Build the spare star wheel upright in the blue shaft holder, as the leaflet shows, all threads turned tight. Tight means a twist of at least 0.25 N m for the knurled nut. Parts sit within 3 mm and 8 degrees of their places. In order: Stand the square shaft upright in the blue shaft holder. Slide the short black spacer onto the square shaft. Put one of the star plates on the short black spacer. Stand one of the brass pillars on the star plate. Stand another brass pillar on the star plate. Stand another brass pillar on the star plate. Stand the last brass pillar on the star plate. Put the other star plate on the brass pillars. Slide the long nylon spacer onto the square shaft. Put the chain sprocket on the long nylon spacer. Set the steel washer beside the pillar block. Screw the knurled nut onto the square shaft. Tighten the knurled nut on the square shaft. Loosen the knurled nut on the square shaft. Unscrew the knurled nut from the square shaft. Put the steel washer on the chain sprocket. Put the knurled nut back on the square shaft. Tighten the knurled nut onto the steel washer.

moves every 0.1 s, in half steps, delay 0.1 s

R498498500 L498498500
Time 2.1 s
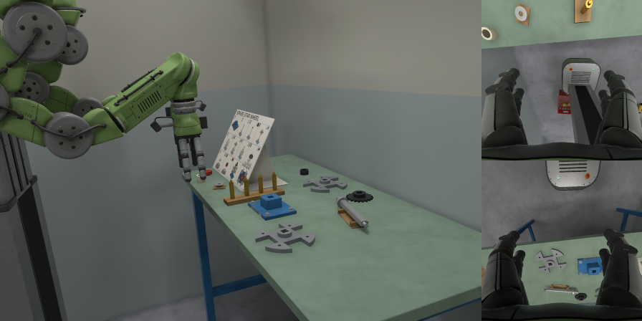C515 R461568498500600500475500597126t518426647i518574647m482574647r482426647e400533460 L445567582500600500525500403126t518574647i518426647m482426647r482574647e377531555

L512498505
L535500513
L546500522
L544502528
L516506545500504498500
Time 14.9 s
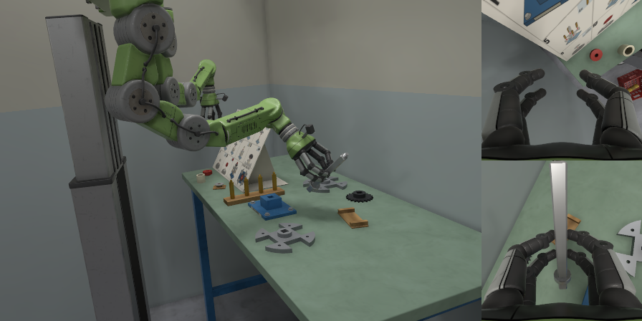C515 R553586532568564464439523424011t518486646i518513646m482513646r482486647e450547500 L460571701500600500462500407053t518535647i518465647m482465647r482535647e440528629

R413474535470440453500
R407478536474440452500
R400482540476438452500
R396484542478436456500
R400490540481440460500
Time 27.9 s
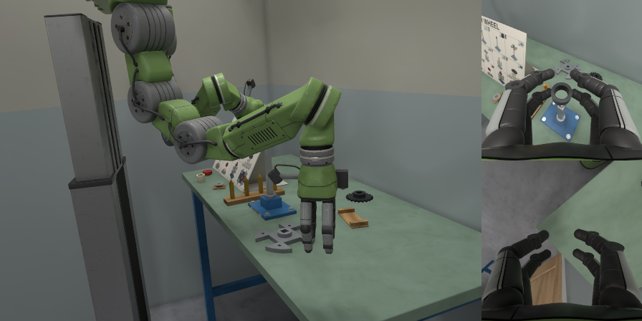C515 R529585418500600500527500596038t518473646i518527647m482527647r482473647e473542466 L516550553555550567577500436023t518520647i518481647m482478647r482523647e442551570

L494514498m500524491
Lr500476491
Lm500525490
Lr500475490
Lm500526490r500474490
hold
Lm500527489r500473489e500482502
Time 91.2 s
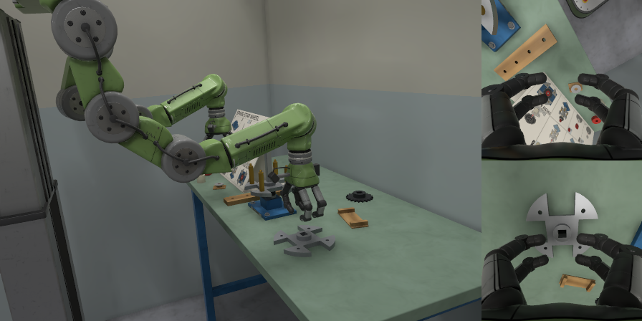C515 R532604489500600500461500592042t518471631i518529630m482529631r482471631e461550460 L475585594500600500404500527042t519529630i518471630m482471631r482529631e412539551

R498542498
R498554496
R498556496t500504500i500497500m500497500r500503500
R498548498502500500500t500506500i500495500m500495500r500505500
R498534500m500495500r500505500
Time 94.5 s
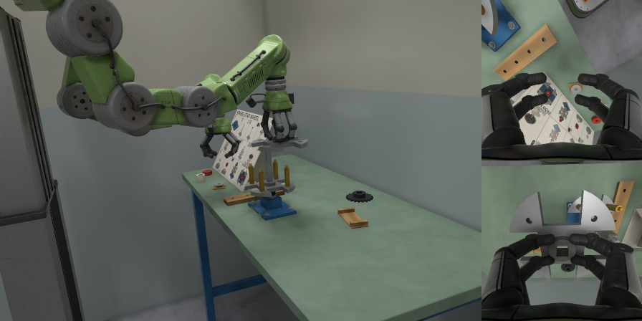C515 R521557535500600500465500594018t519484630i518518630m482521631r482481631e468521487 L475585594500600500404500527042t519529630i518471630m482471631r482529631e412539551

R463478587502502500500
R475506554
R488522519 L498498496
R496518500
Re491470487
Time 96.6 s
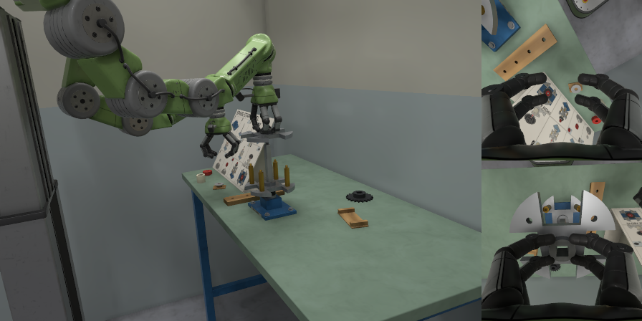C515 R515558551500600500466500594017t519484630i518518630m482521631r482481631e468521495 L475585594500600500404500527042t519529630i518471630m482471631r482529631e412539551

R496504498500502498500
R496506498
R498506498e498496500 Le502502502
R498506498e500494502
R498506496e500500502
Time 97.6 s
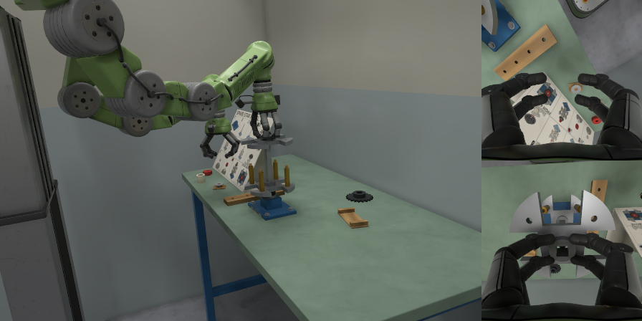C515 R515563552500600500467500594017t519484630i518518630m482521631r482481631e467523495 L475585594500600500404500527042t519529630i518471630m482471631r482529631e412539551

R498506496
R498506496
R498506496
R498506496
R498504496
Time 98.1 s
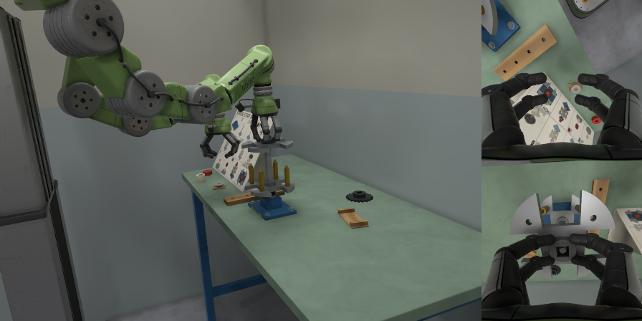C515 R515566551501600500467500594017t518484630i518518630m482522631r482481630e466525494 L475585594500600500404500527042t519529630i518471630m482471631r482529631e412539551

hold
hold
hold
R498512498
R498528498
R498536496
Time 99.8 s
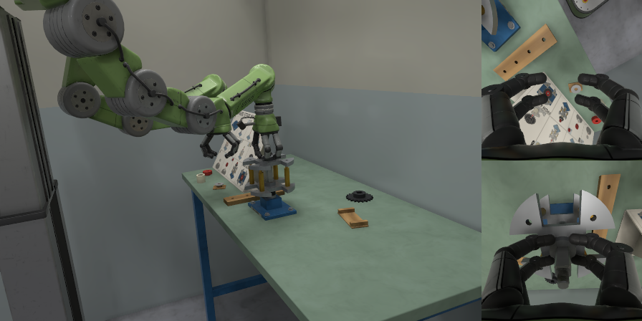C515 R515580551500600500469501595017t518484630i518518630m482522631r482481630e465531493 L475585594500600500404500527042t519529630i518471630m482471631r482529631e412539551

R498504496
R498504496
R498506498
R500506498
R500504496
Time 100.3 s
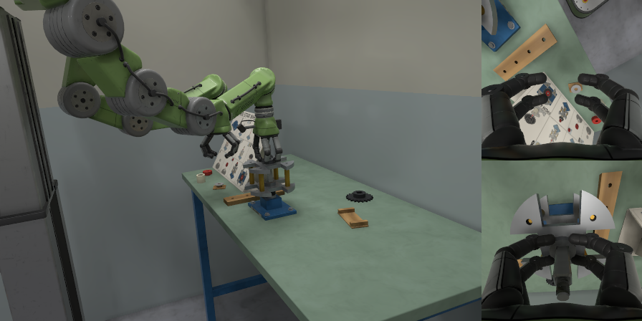C515 R515582552500600499471501596017t518484630i518518630m482522631r482481630e465532493 L475585594500600500404500527042t519529630i518471630m482471631r482529631e412539551

R498502496
hold
hold
R498498496t500502499i500495498m500492496r500509495 L486504521500498500500t500498500i500501500m500501500r500498500
R498492496t500500499i500499500m500499500r500501500 L470510548500494500500t500496499i500505498m500505498r500495498
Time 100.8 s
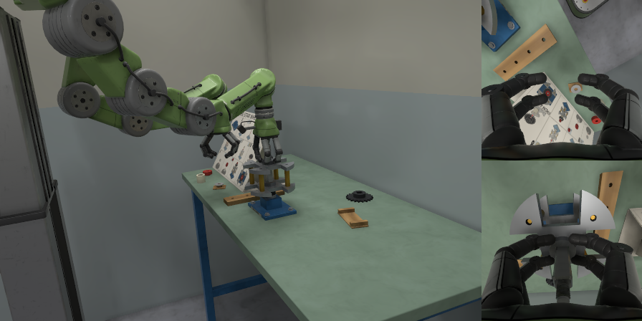C515 R515583551500600500471500596017t518484630i518518630m482522631r482481630e465532493 L473585596500600500404500527042t519529630i518471630m482471631r482528631e412539552

Rt500499500i500501500m500501500r500499500 L456516575500490500500t500499500i500501500m500501500r500499500
R498488498t500498500i500502500m500502500r500498500 L446522592500486500500t500497499i500504499m500504499r500497499
R498470498t500497501i500503500m500503500r500497500 L441526604502484500500t500499501i500500501m500500501r500500501
R498448496t500496500i500504500m500503500r500497500 L439528609502482500500t500499500i500502500m500502500r500497500
R498428496t500492501i500507500m500505500r500495500 L439528609502482500500i500499501m500499501r500501501
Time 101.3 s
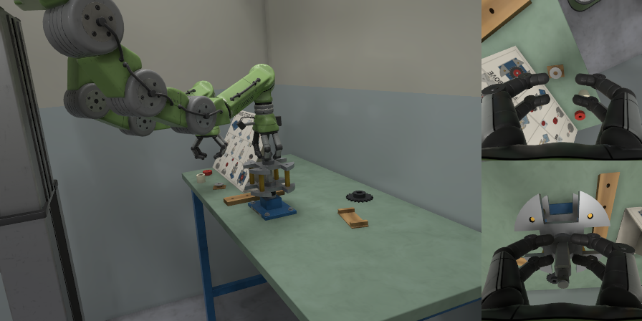C515 R515578551501600500471500596022t518482630i518520630m482524631r482479631e465531493 L461591619500600499401500515035t519526630i518474630m482474630r482525630e411541559

R498418496t500493500m500503500 L439528607502482500500
R500418494m500501500r500497500 L446530600504484500500
R503432484 L455532583504488500500r500501500
R516468453500496502500r500499500 L472536548504494500500
R531504418500490502500 L491536513
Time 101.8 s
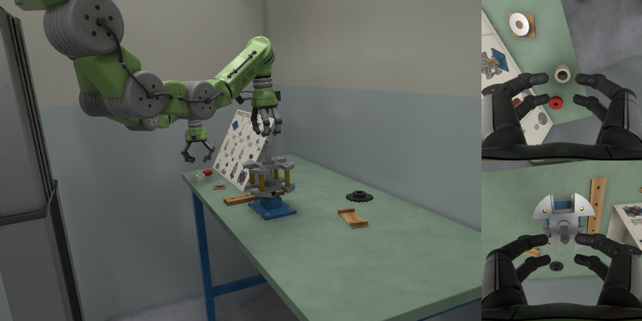C515 R516559549501600500470500595036t518474630i518526630m482527631r482474631e467523494 L447601645500600498400500501036t519526630i518474631m482474631r482526631e412540576

R541522391498486500500 L500522496
R546530377498484500500
R549534374498482502500
R550534376498482500500 L498498498
R548534380500480500500
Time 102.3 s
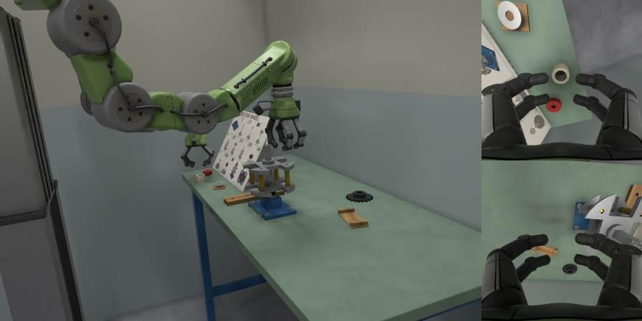C515 R529567516500600501455500590036t518474630i518526630m482527631r482474631e469530474 L447605645500600500400500501036t519526630i518474631m482474631r482526631e412541577

R548534378498478500500
R550534378498480500500
R550536378498480500500
R550534376500480500500
R550532378500482498500
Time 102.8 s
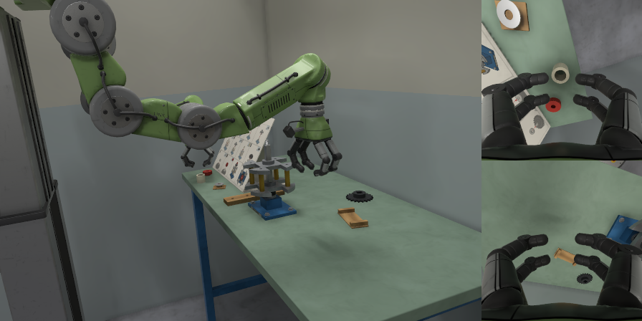C515 R543577483499600501438499579036t518474630i518526630m482527631r482474631e472534460 L447605646500600500400500501036t519526630i518474631m482474631r482526631e412541577

R548532384498486498500
R543530395498488498500
R533522420498490498500
R523514446
R510506473500498498500
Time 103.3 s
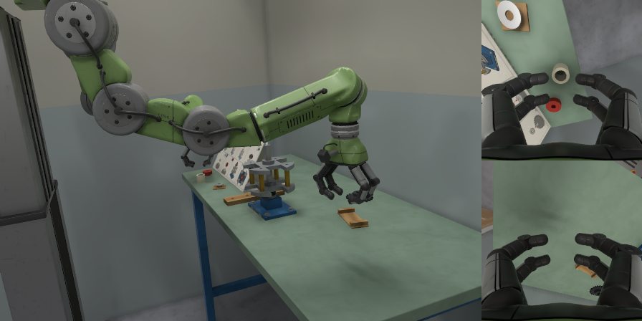C515 R554584459499600500430499572036t518474630i518526630m482527631r482474631e477534451 L447605645500600500400500501036t519526630i518474631m482474631r482526631e412541577

hold
hold
hold
hold
hold
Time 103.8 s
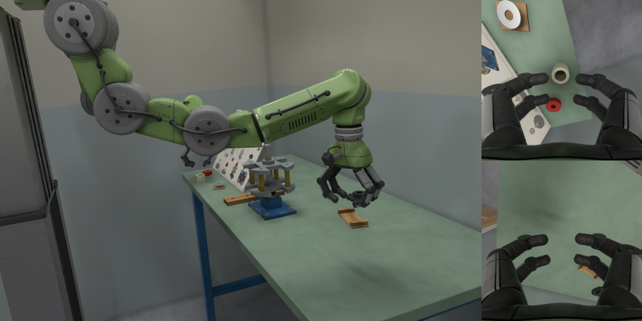C515 R555584457500600501430500572036t518474630i518526630m482527631r482474631e478534450 L447605646500600500400500501036t519526630i518474631m482474631r482526631e412541577

R498500500
hold
hold
R498498500
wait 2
L500520498
L502542498
L502552498
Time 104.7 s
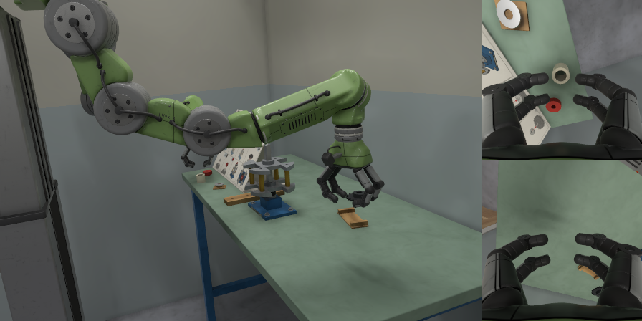C515 R554584458500600501430500572036t518474630i518526630m482527631r482474631e478534450 L447607645500600500400500501036t519526630i518474631m482474631r482526631e412541577

L500552498t500497501i500503500m500503500r500497500
L498544498t500495501i500505500m500505500r500495500
L498530498i500505500m500505500r500495500
L498514498t500497500i500505500m500505500r500495500
L498504498t500498500i500505500m500505500r500495500
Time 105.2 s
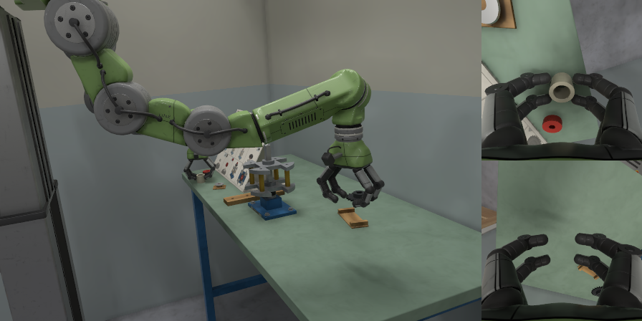C515 R555584458500600501430500572036t518474630i518526630m482527631r482474631e478534450 L447620645500600500400500501027t519521631i518478631m482478631r482522631e412544578

Lt500498500i500505500m500505500r500495500
Lt500497500i500505500m500505500r500495500
Lt500497500i500505500m500505500r500495500
Lt500496500i500505500m500505500r500495500
Lt500496500i500499500m500500499r500500499
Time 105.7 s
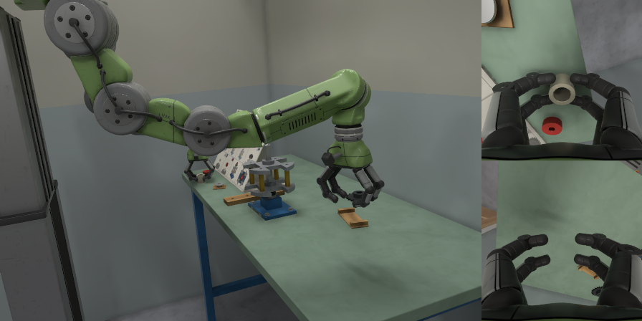C515 R555584458500600501430500572036t518474630i518526630m482527631r482474631e478534450 L447620646500600500400500501017t519517631i518485631m482485631r482516631e412544578

Lt500500499i500502499m500502499r500497498
Lt500499498i500506497m500506497r500494497
Lt500497497i500510495m500509496r500491496
Lt500495497i500510495m500510495r500490495
hold
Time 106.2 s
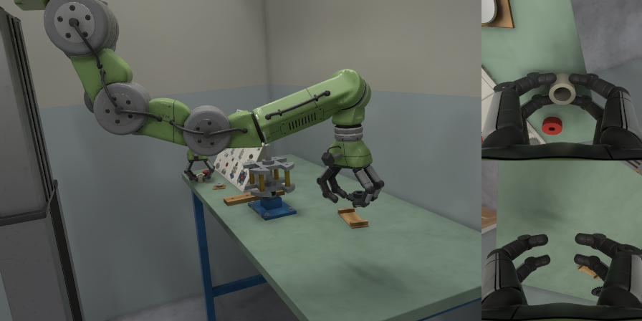C515 R555584458500600501430500572036t518474630i518526630m482527631r482474631e478534450 L447620646500600500400500501016t519517630i518485631m482485631r482516631e412544578

L498494498
L496476500
L498456498
L511448483
L525446462500502500500
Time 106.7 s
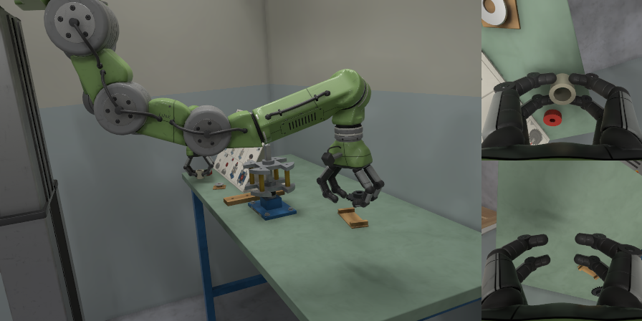C515 R554584458500600501430500572036t518474630i518526630m482527631r482474631e478534450 L448613644500600500400500501016t519517630i518485631m482485631r482516631e412543576

L543440439500504500500
L557434420498506500500
L561430413498506500500
L562430411498506500500
L564430411498506500500
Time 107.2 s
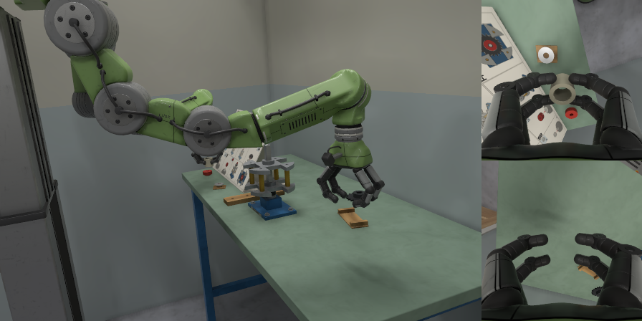C515 R555584458500600501430500572036t518474630i518526630m482527631r482474631e478534450 L461597626500600501400500506016t519517630i518485631m482485631r482516631e413541566

L564430411498506500500
L562430411496506500500
L562432409496506502500
L564434407498506502500
L566436407498504500500e534466481
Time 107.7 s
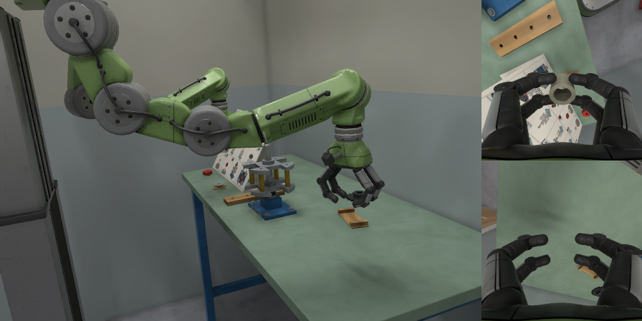C515 R555584458500600501430500572036t518474630i518526630m482527631r482474631e478534450 L480576600500600501401500512016t519517630i518485631m482485631r482516631e418531556

L566440405496504500500
L566442405498506500500
L566446403
L568450401498504500500
L570456401
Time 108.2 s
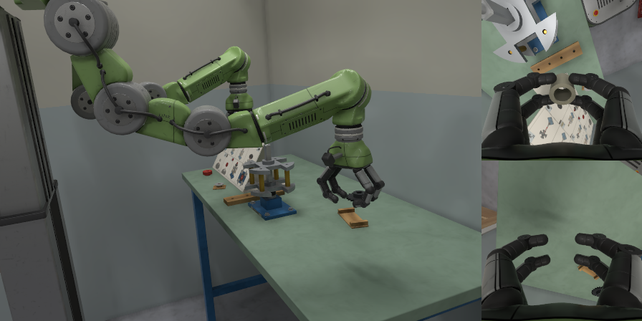C515 R555584458500600501430500572036t518474630i518526630m482527631r482474631e478534450 L499561574499600501401499516016t519517630i518485631m482485631r482516631e429520550

L568462403498502498500
L561474413498502498500
L550486426
L530506454498502498500
L511520483
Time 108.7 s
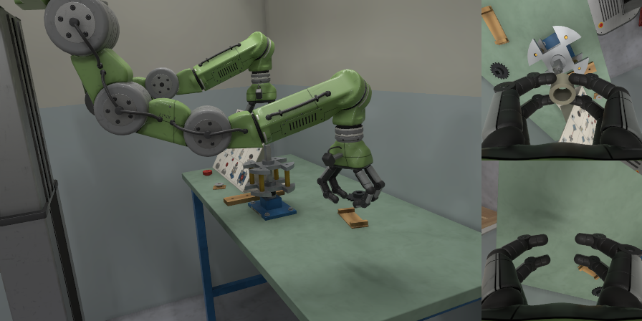C515 R555585457500600501430500572036t518474630i518526630m482527631r482474631e478534450 L514556553500600500401499517016t519517630i518485631m482485631r482516631e439513544

L500516498t500496498
hold
hold
hold
hold
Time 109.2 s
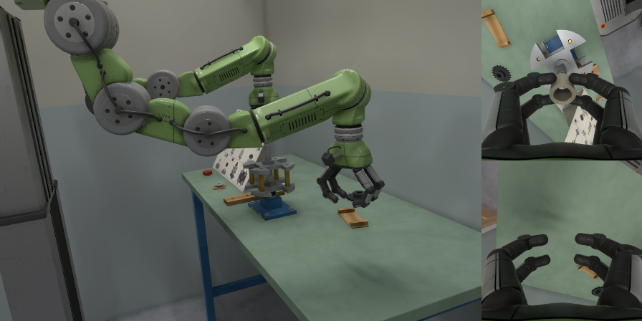C515 R555584458500600501430500572036t518474630i518526630m482527631r482474631e478534450 L515559552500600500402500518016t519517630i518485631m482485631r482516631e440515543

hold
hold
L496498502
L496498504
hold
hold
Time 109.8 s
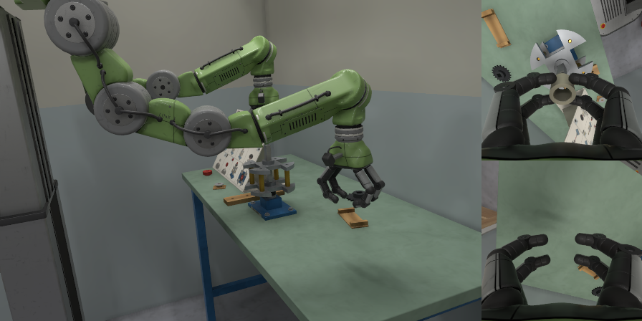C515 R555584458500600501430500572036t518474630i518526630m482527631r482474631e478534450 L515559552500600500402500518016t519517630i518485631m482485631r482516631e440515544

hold
L498510498
L498522496
L496528498
L496528500
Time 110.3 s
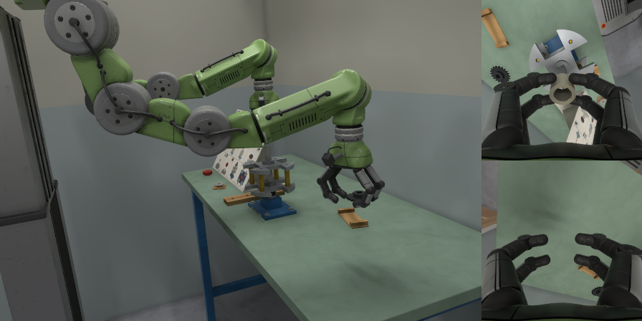C515 R555584458500600501430500572036t518474630i518526630m482527631r482474631e478534450 L515563552500600500402500518016t519517630i518485631m482485631r482516631e440517543

L496530502
L498532500
L496542500
L496546500
L496540502
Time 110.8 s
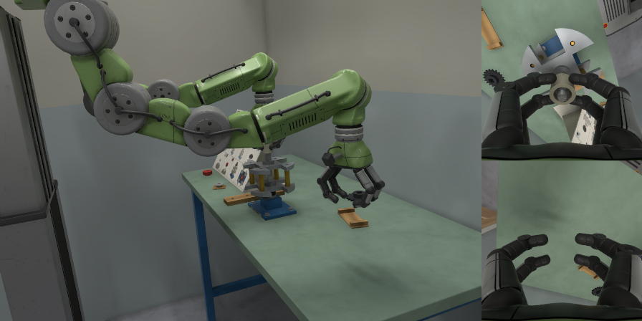C515 R555584458500600501430500572036t518474630i518526630m482527631r482474631e478534450 L515572552500600500402500518016t519517630i518485631m482485631r482516631e439521543

L496528502
L496514500
hold
hold
L496500504t500498500i500505498m500505498r500495498
L496498504t500501500i500501500m500501500r500499500
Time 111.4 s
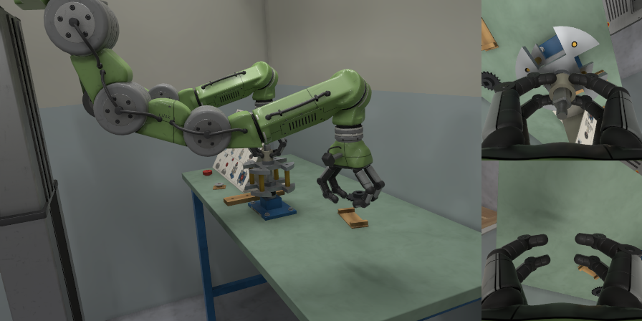C515 R555584458500600501430500572036t518474630i518526630m482527631r482474631e478534450 L515577552500600500402500518016t519517630i518485631m482485631r482516631e438525543

L496498504i500499500m500499500r500501500
L496494504t500502500i500498500m500498500r500502500
L496476504t500503500i500497500m500497500r500503500
L496454502t500503500i500497500m500497500r500504500
L496436500t500505500i500493499m500493500r500506500
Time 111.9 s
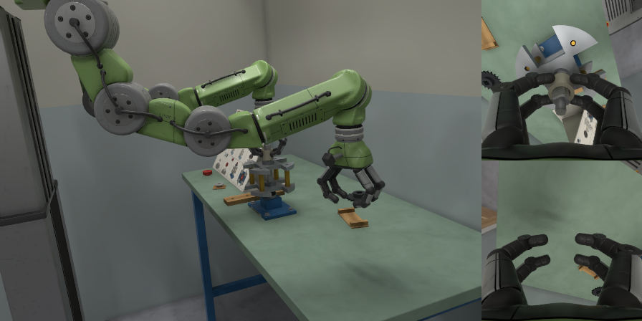C515 R555585458500600501430500572036t518474630i518526630m482527631r482474631e478534450 L515574552500600500402500518022t519519631i518482632m482483631r482518631e438522543

L498426498t500501500i500497499m500497500r500501500
L507436485500496502500t500505500i500494499m500493499r500505499
L519458465500490502500t500507501i500494500m500493500r500507500
L534488447500484500500m500493500r500507500
L543514435500480500500t499503500m500496500r500504500
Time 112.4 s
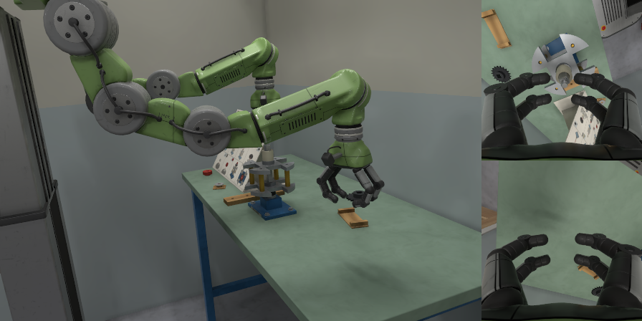C515 R554584458500600501430500572036t518474630i518526630m482527631r482474631e478534450 L517560549500600500401500514034t519525631i518475631m482475631r482525631e441514542

L539522445500484500500
L527520466500490498500
L511512485
L500502498498498498500
hold
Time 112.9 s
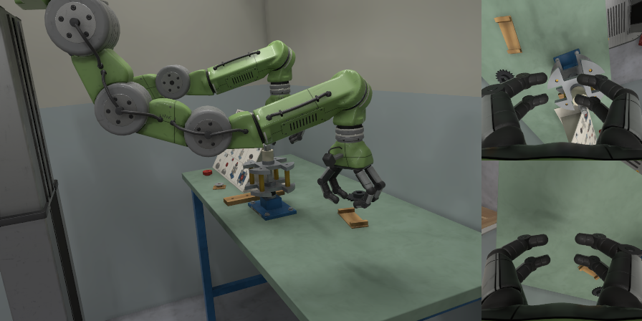C515 R555585457500600501430499572036t518474630i518526630m482527631r482474631e478534450 L526564537499600501400499502040t518528631i518472631m482472631r482528631e449512537

hold
hold
B504500500
B510500500
B518500500
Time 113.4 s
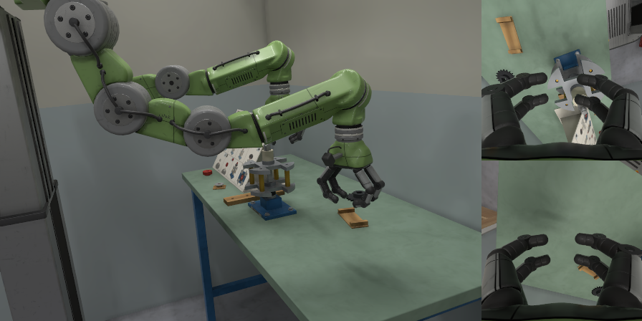C515 R555584458500600501430500572036t518474630i518526630m482527631r482474631e480534451 L526564537500600500400500502040t518528631i518472631m482472631r482528631e451512538

B525500500
B532501500
B538501500
B543501500
B545501500
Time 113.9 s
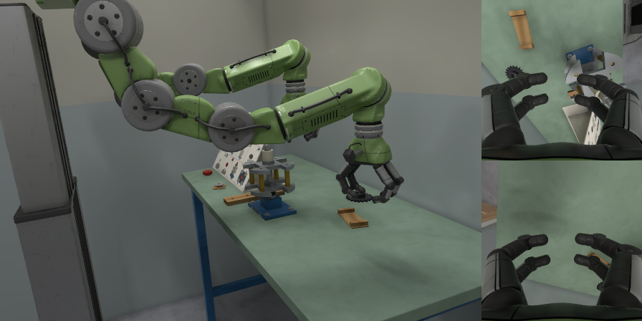C515 R571585464500600501430499572036t518474630i518526630m482527631r482474631e497534457 L542564543500600500400500502040t518528631i518472631m482472631r482528631e468512545

B547501500
B549501500
B550501500
B549501500
B546501500
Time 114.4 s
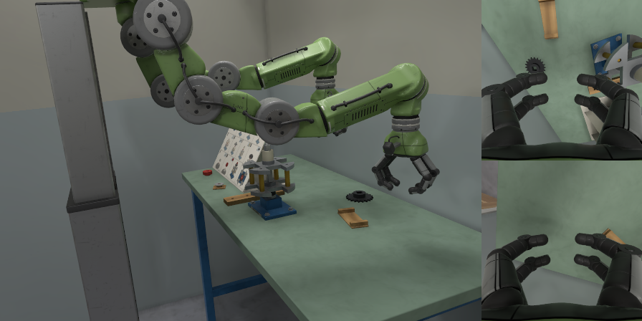C515 R593584472500600501430500572036t518474630i518526630m482527631r482474631e517534465 L565564552500600500400500502040t518528631i518472631m482472631r482528631e488512552

B543501500
B539501500
B533500500
B526500500
B520500500
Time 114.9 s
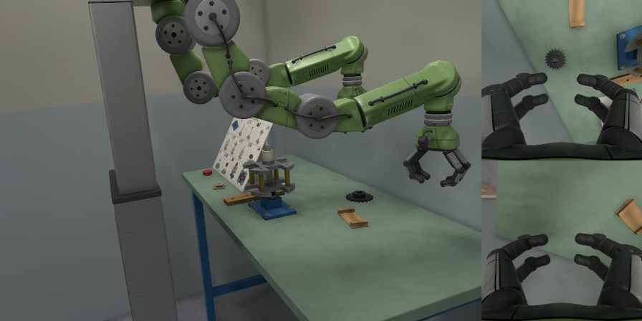C515 R616585481500600501430499572036t518474630i518526630m482527631r482474631e540534473 L587564561500600500400500502040t518528631i518472631m482472631r482528631e511512561

B513501500
B506500500
hold
hold
hold
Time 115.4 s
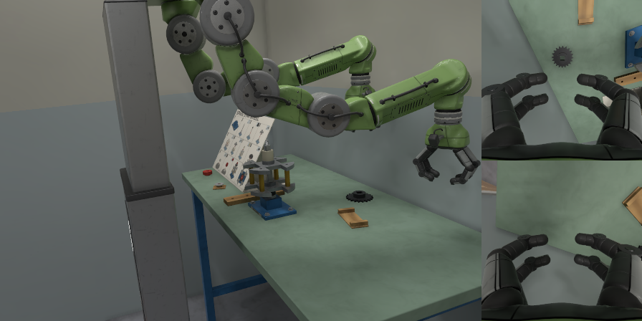C515 R620585483500600501430500572036t518474630i518526630m482527631r482474631e544534475 L592564562500600500400500502040t518528631i518472631m482472631r482528631e514512562

hold
hold
hold
hold
hold
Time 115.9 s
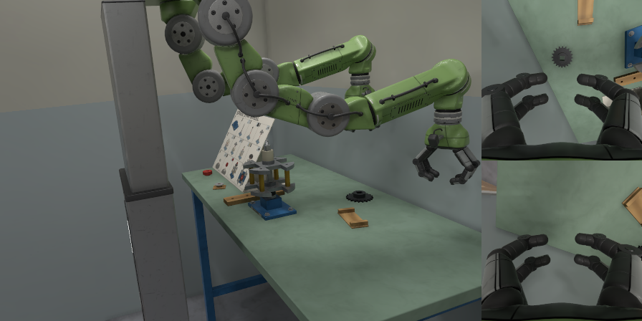C515 R621585482500600501430499572036t518474630i518526630m482527631r482474631e544534475 L592564562500600500400500502040t518528631i518472631m482472631r482528631e515512562

hold
L496526504
L496562506
L496598506
L498622504
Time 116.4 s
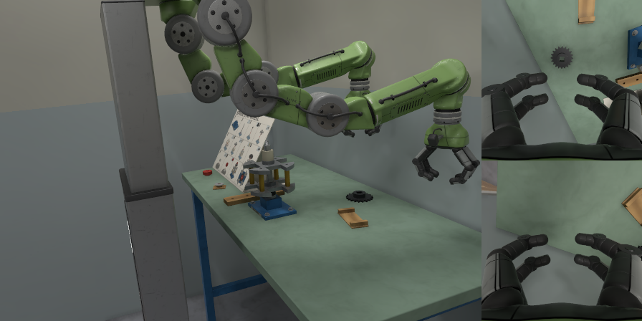C515 R620584482500600501430500572036t518474630i518526630m482527631r482474631e544534475 L591573563499600500400500502040t518528631i518472631m482472631r482528631e514518563

L498630502500498498500
L496622502
L496592502
L496562502
L498528500
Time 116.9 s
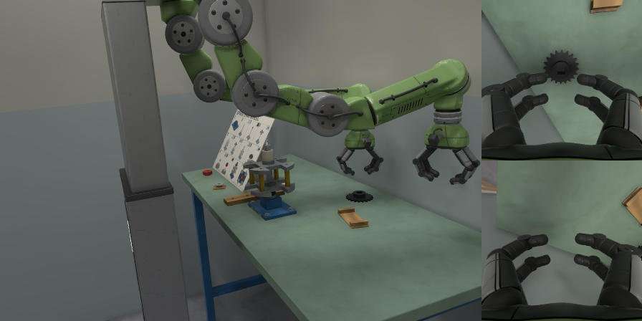C515 R620585482500600501430500572036t518474630i518526630m482527631r482474631e544534475 L591604563499600500400499501040t518528631i518472631m482472631r482529631e515528563

L496508500
L498498500
hold
hold
L496518500
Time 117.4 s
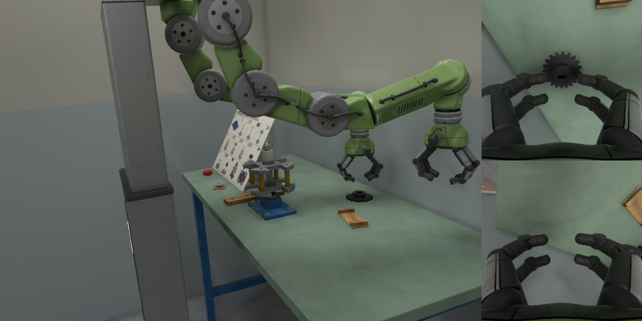C515 R620584482500600501430500572036t518474630i518526630m482527631r482474631e544534475 L591606563500600500400500501040t518528631i518472631m482472631r482529631e515529563

L496540498
L496550498500502500500
L496548500t500495500i500503500m500503500r500497500
L498540502t500492500i500505500m500505500r500495500
L498528502t500494500i500505500m500505500r500495500
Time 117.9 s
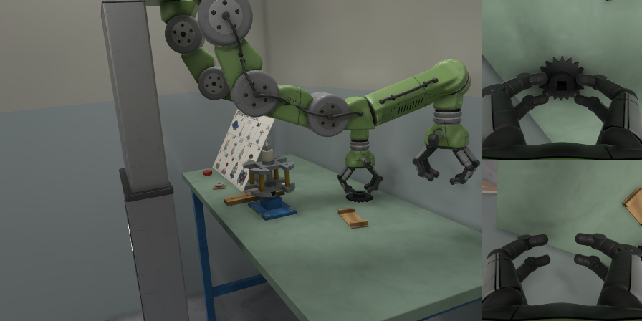C515 R620585482500600501430500572036t518474630i518526630m482527631r482474631e544534475 L591619563499600500400499502034t518524631i518474631m482474631r482526631e518531563

L496514502i500505500m500505500r500495500
Lt500504500i500505500m500505500r500495500
Li500505500m500505500r500495500
Li500505500m500505500r500499500
Lt500499499i500501499m500501499r500499499
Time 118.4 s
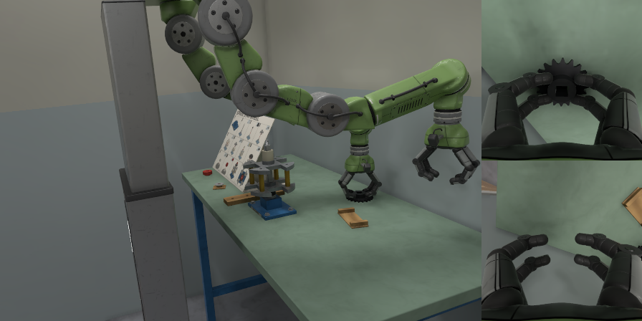C515 R620584482500600501430500572036t518474630i518526630m482527631r482474631e544534475 L591621563500600500400500502029t518526631i518481631m482479631r482521631e518531563

L496500500t500496499i500504498m500505498r500495498
Lt500493498i500508496m500508496r500490496
L496498500t500493497i500510495m500511495r500487494
Lt500496498i500508496m500509496r500489495
Lt500497499i500507497m500508496r500491496
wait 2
L494476502
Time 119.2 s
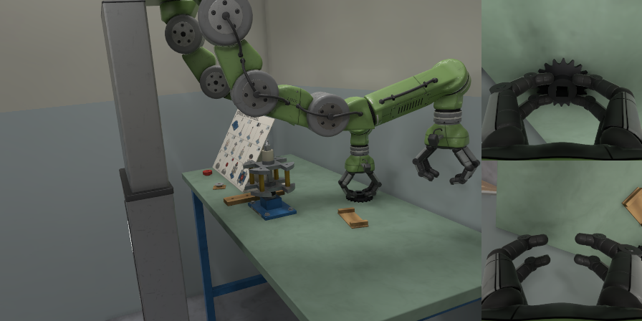C515 R620584482500600501430500572036t518474630i518526630m482527631r482474631e544534475 L591621563500600500400500502024t518522630i518481630m482480631r482522631e518531563

L494450502
L498420494500496500500i500508496m500509496r500489495
L499400482500490500500t500496498i500509496r500488495e493482493
Re504500500 L504386470500484500500t500495497i500510495m500511495r500487494e499470488
L507382462500480500500
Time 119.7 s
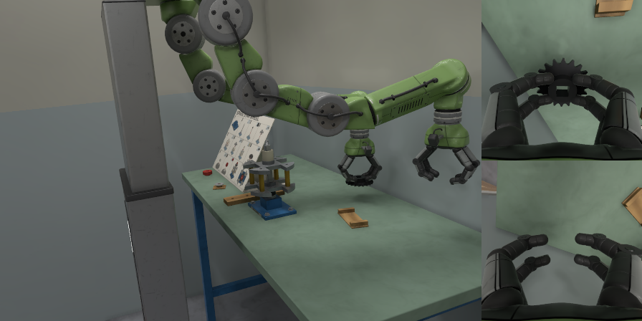C515 R620584482500600501430499572036t518474630i518526630m482527631r482474631e544534475 L591600559500600500400500495024t518522630i518481630m482480631r482522631e513528561

L508380456500478500500
L506380454500476502500
L508378454500476502500
L508378454500478500500
L506388456500482500500e524444480
